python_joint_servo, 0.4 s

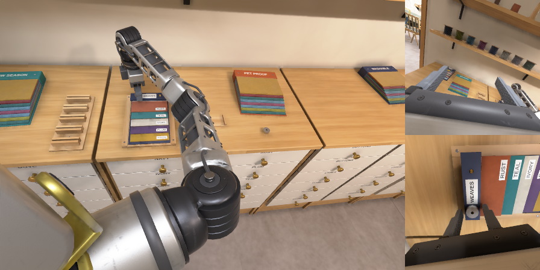R joints 70 25 -45 54 -127 106 117, 587 -271 61, 0 0 -100, -98 19 0, 45. L joints 53 72 19 143 -103 84 51, 342 273 451, 97 -22 -7, -21 -97 14, 110. Torso joints 456. Base. Camera -37 -111 622, 49 -39 -78, -51 -86 11
right.servo_j([1.223, 0.433, -0.789, 0.940, -2.220, 1.849, 2.044])
right.gripper.move(0.045)
left.servo_j([0.918, 1.261, 0.324, 2.497, -1.792, 1.460, 0.897])
left.gripper.move(0.110)
torso.move(0.456)
base.move(0.000, 0.000, 0.000)

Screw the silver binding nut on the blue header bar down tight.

right.servo_j([1.262, 0.474, -0.908, 0.952, -2.105, 1.802, 1.171])
